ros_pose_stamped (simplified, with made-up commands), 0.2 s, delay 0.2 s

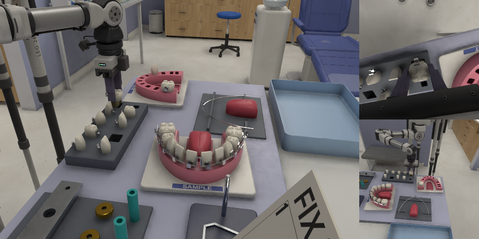R 566 88 65, 0 0 -100, -35 94 0, 40. Base. Camera 1114 -470 414, -44 75 -49, 86 51 1
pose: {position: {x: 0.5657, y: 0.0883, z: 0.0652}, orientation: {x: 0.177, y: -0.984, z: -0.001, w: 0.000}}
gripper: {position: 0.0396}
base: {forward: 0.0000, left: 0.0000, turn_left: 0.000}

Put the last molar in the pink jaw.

pose: {position: {x: 0.5676, y: 0.1012, z: 0.1296}, orientation: {x: 0.050, y: -0.999, z: -0.001, w: 0.000}}
gripper: {position: 0.0317}
